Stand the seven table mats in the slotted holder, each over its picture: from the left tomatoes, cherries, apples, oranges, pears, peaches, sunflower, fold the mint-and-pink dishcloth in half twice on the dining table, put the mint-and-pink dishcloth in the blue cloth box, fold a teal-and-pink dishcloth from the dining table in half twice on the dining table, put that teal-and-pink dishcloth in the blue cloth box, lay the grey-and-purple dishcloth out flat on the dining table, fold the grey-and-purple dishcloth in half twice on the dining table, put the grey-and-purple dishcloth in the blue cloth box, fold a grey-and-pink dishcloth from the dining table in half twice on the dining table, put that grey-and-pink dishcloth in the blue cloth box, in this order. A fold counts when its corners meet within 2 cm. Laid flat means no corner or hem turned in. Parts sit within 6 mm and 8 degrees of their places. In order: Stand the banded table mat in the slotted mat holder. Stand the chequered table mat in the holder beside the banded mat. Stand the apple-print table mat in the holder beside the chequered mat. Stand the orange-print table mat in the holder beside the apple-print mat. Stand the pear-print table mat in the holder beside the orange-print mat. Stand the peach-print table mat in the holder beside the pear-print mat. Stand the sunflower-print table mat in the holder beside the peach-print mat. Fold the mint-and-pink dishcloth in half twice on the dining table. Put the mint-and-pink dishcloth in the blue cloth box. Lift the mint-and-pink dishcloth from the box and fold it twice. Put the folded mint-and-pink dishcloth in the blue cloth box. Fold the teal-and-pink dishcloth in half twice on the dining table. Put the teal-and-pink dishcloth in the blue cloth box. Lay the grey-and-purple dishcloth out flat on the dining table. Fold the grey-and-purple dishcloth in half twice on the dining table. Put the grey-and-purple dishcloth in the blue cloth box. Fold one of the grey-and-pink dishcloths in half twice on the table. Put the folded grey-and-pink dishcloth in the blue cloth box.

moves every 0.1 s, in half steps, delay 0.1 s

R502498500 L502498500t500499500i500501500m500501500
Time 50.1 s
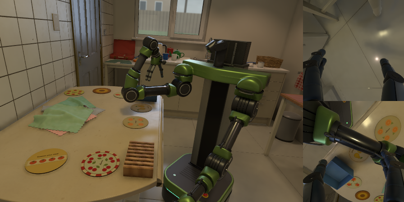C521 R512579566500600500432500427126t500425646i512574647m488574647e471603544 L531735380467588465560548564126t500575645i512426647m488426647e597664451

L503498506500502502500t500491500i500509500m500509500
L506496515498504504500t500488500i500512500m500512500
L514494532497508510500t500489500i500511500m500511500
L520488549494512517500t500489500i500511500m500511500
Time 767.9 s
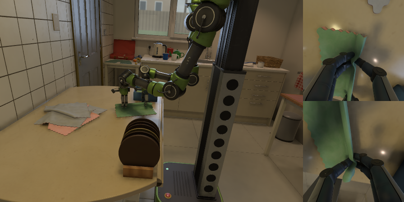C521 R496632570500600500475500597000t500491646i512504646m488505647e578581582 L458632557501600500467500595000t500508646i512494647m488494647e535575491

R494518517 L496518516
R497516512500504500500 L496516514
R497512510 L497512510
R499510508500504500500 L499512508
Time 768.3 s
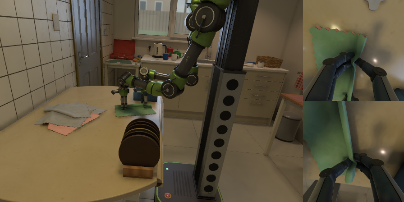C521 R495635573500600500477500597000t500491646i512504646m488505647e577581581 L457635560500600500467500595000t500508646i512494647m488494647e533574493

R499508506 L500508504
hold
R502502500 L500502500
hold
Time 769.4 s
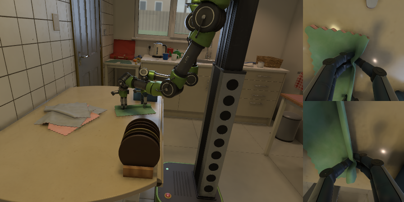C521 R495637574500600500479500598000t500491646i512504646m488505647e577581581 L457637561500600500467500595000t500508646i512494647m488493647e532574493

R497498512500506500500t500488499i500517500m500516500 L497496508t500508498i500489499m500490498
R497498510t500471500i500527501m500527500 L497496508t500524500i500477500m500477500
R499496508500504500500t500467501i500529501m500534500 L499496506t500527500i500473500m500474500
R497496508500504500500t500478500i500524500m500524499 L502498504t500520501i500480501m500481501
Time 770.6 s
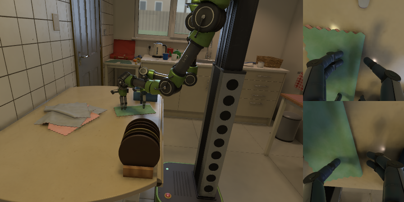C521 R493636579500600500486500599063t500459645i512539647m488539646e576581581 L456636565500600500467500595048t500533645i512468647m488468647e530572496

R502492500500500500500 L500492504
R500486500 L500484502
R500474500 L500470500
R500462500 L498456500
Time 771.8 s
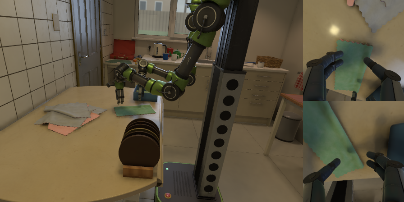C521 R486621578500600500514500599063t500459645i512539647m488539646e572581582 L451616542498600505459495591048t500533645i512468647m488468647e535576485

R451484488500542500500 L483466373506484503500
R443486485500542502500 L485472371506482503500
R430490481502542502500 L488482368506482503500
R420494478502544502500 L492488366506480503500
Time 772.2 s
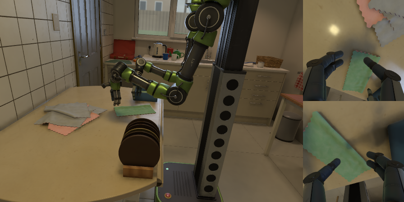C521 R476619576501600500538500592063t500459645i512539647m488539646e567581582 L448611521495600509450490586048t500533645i512468647m488468647e540578478

R410496477500544502500 L494494366504480502500
R406498476500544502500 L495494374503482504500
R404498474500542502500 L496496401503486504500
R404498474500542502500 L498498431502490502500
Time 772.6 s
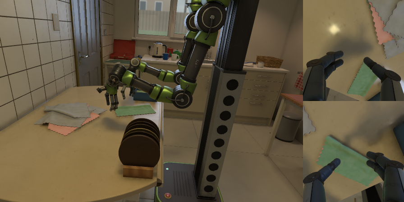C521 R460619572501600500561499579063t500459645i512539647m488539646e555580583 L446610499492599511441486580048t500533645i512468647m488468647e544579473

R406498476500540502500 L499498462
R412498479500538502500
R429498483500530502500
R451498486500522502500
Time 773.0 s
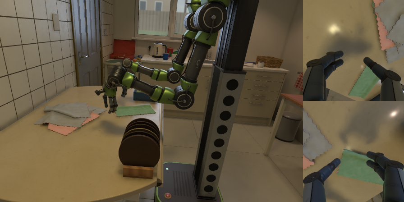C521 R443619568501600500578499562063t500459645i512539647m488539646e543577581 L446610494492599511439486578048t500533645i512468647m488468647e545579472

R475498493
R490498497502506502500
hold
hold
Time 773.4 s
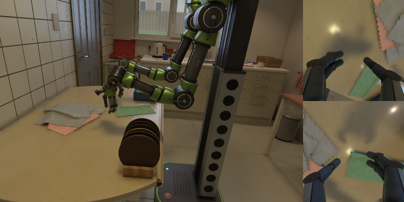C521 R441619567500600501581499559063t500459645i512539647m488539646e541576581 L446610494492599511439486578048t500533645i512468647m488468647e545579472

hold
B499500500
B493500500
B480500500
B466500500
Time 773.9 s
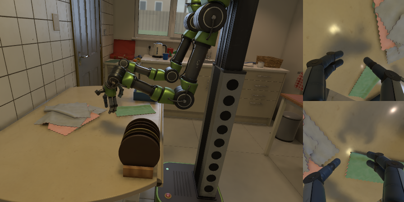C521 R442619567500600501581499559063t500459645i512539647m488539646e544576581 L447610494492599511439487578048t500533645i512468647m488468647e548579472

B453500500
B444500500
B438500500
B437500500
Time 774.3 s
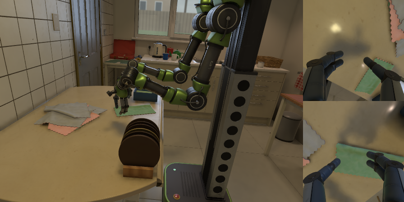C521 R464618566500600501581500559063t500459645i512539647m488539646e567577579 L469610493492599511439486578048t500533645i512468647m488468647e571580471

B439500499
B445500499
B454500500
B466500500
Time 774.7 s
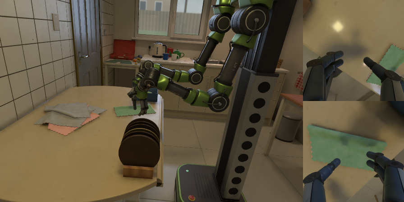C521 R488618564500600501581500559063t500459645i512539647m488539646e589576577 L493610491492599511439486578048t500533645i512468647m488468647e593579469

B480500500
hold
hold
hold
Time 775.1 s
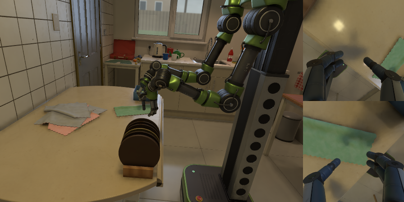C521 R496618564500600501581500559063t500459645i512539647m488539646e594576577 L500610491492599511439486578048t500533645i512468647m488468647e598579469

hold
hold
hold
hold
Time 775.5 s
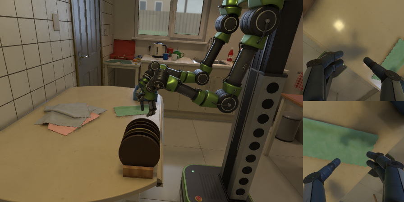C521 R495619564500600501581500559063t500459645i512539647m488539646e595577577 L500610491492599511439486578048t500533645i512468647m488468647e599579469

hold
hold
R496502498500502500500
R493504495500506500500
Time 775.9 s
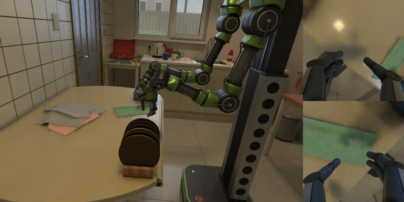C521 R495619564500600501581500559063t500459645i512539647m488539646e594576577 L499610491492599511439486578048t500533645i512468647m488468647e598579469

R483510492500512500500
R471516488500516500500
R463520485500520500500
R460522483500522500500
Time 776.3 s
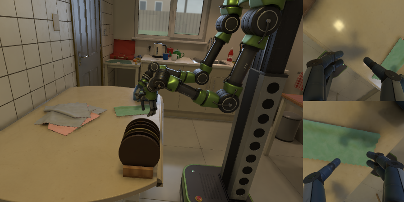C521 R490621562500600501585499552063t500459645i512539647m488539646e591575576 L500610491492599511439486578048t500533645i512468647m488468647e598579469

R460524483500524502500
R458522483500524502500
R460522483500522502500 L504498500
R462520483500520502500
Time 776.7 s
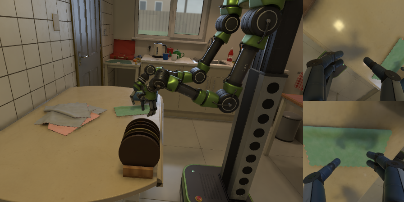C521 R484625559501600500591499541063t500459645i512539647m488539646e585573574 L500610491492599511439486578048t500533645i512468647m488468647e599579469

R471516486500516502500
R479510491500512502500
hold
hold
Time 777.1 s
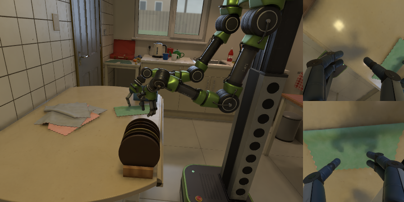C521 R478628557500600500595500532063t500459645i512539647m488539646e581571573 L500610491492599511439486578048t500533645i512468647m488468647e599579469

R502500500
hold
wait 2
R502502500
R502506502
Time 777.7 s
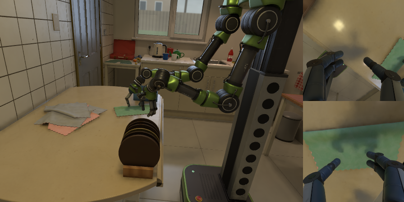C521 R478628557500600500595500532063t500459645i512539647m488539646e581571573 L500610491492599511439486578048t500533645i512468647m488468647e599579469

R502514502500500498500
R502522504
R502526504
R502528504
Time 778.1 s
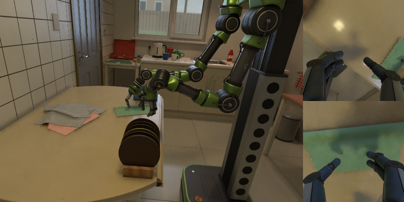C521 R478632558501600500595499532063t500459645i512539647m488539646e580570573 L500610491492599511439486578048t500533645i512468647m488468647e599579469

R502526504
R502522502
R502516502
R500510500498500500500
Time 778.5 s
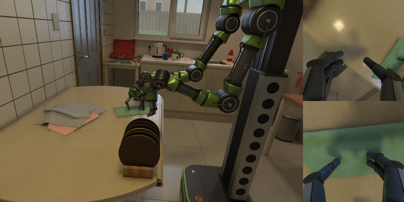C521 R478636558501600500595499532063t500459645i512539647m488539646e580570573 L500610491492599511439486578048t500533645i512468647m488468647e599579469

R500508500
R502506500
R502504500
R502502500
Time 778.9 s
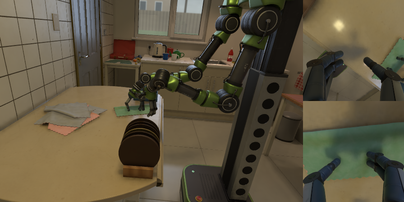C521 R478637558501600500595499532063t500459645i512539647m488539646e580570573 L500610491492599511439486578048t500533645i512468647m488468647e599579469

hold
Rt500501500
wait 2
Rt500505500i500495500m500495501
Rm500495500
Rt500505500m500495500
Rt500505500i500495500m500495500
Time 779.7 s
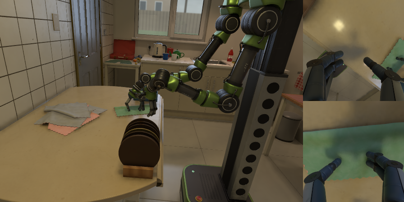C521 R478637558501600500595499532056t500463646i512537647m488536647e579570573 L500610491492599511439486578048t500533645i512468647m488468647e599579469

Rt500505500i500495500m500495500
Rt500505500i500495500m500495500
Rt500505500i500495500m500495500
Rt500505500i500495500m500495500
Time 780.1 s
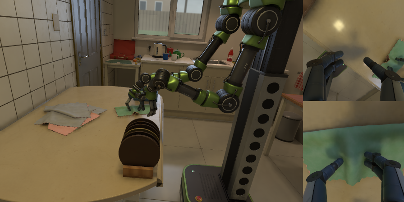C521 R478637558501600500595499532048t500468646i512533647m488532647e579570573 L500610491492599511439486578048t500533645i512468647m488468647e599579469

Rt500505500i500494500m500495500
Rt500505500i500494500m500495500
Rt500505500i500494500m500495500
Rt500505500i500494500m500495500
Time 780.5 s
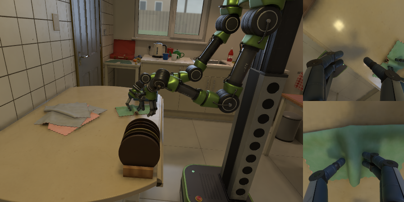C521 R478637558501600500595499532037t500473646i512527647m488526647e579570573 L500610491492599511439486578048t500533645i512468647m488468647e599579469

Rt500506500i500494500m500495500
Rt500506500i500494500m500495500
Rt500506500i500494500m500495500
Rt500506500i500494500m500495500
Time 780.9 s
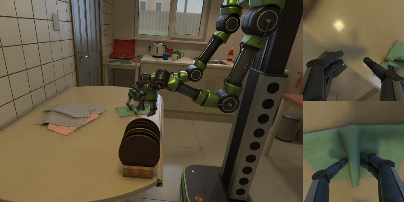C521 R478637558501600500595499532026t500479646i512522647m488521647e579570573 L500610491492599511439486578048t500533645i512468647m488468647e599579469

Rt500506500i500494500m500495500
Rt500506500i500494500m500495500
Rt500506500i500493500m500495500
Rt500506500i500493500m500495500
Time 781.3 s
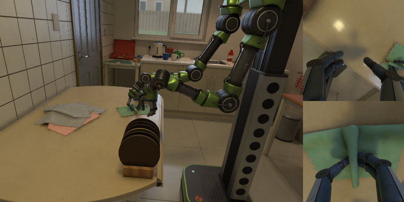C521 R478637558501600500595499532014t500485646i512516647m488516647e579570573 L500610491492599511439486578048t500533645i512468647m488468647e599579469

Rt500506500i500493499m500495500
Rt500506499i500493499m500494500
Rt500507499i500493499m500494499
Rt500502499i500493499m500493499
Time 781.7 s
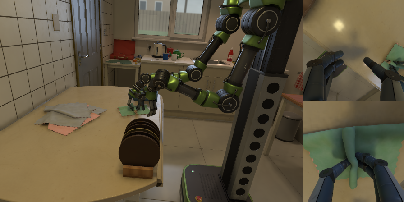C521 R478637558501600500595499532004t500489647i512510648m488510648e579570573 L500610491492599511439486578048t500533645i512468647m488468647e599579469

Ri500497499m500493499
Rm500493499
Rt500503499i500496499m500497499
Rt500513495i500489496m500491496
Rt500522489i500482492m500483492
Rt500528483i500477488m500478488
R502502500
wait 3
R502498500
R502492500
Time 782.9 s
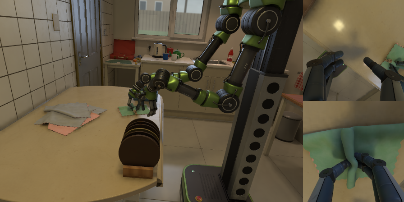C521 R478637558501600500595499532001t500490646i512509647m488509647e579570573 L500610491492599511439486578048t500533645i512468647m488468647e599579469

R502482500
R502470500
R500456504500502502500
R499444506
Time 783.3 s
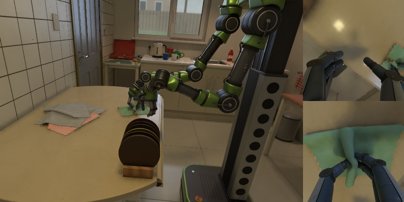C521 R478632558501600500595500531001t500490646i512509647m488509647e580570573 L500610491492599511439486578048t500533645i512468647m488468647e599579469

R499434512500504502500
R496428514
R496426518500504502500
R493426521500504504500
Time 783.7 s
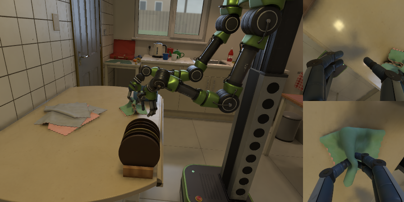C521 R477622560500600499595501530001t500490646i512509647m488509647e580570574 L500610491492599511439486578048t500533645i512468647m488468647e599579469

R491432527500504504500
R488438531500504504500
R488444533498504504500
R486450535498504504500
